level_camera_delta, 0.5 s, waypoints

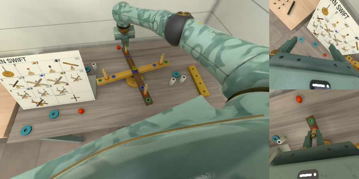R -57 479 572, -1 98 19, 99 -2 15, 15. L -501 306 135, -35 86 36, 73 1 69, 110. Base. Camera 639, 0 88 47, 100 0 0

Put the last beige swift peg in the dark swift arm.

R501509500500500500485 L501500500
